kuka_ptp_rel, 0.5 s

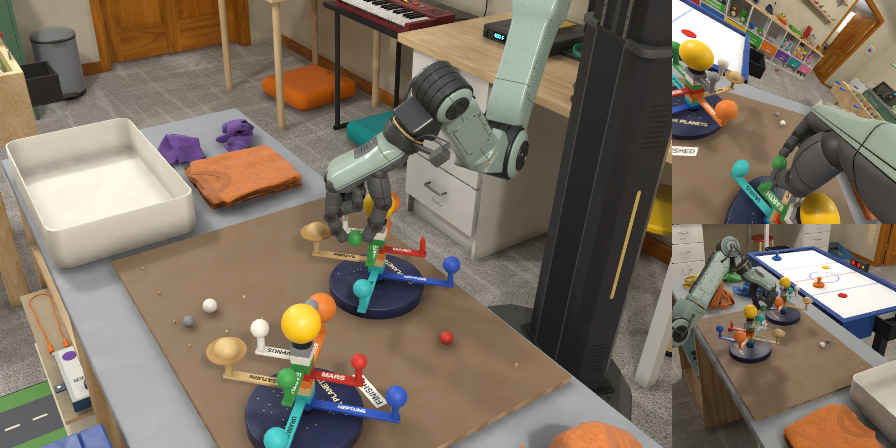R joints -48 22 111 -32 -107 40, 517 350 940, 1 1 -100, 99 -15 1, 9, tips 20 36 148, 21 75 149, 8 53 76, -13 51 68. Torso joints 609. Base. Camera 691 1274 1543, -13 -84 -53, -99 16 0

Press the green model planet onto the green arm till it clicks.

PTP_REL {A1 -1.87, A2 -2.01, A3 3.42, A4 -0.64, A5 -1.23, A6 -0.79}
GRIP(0.0)
